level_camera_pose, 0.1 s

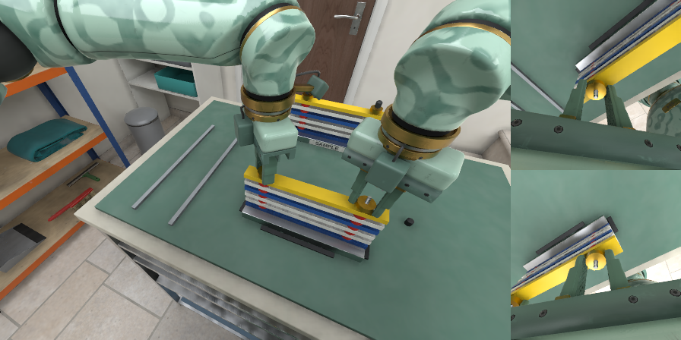R 173 279 197, 0 100 1, 75 1 -67, 27. L 17 280 265, 0 100 1, 28 1 -96, 28. Base. Head 8 46. Camera 426, 0 73 69, 100 0 0
R543570299500600501575501433027 L504570316500600501528501404028 B500500500 E500500

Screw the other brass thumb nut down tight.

R543570299501600501561500421016 L504570316500600501509501400016
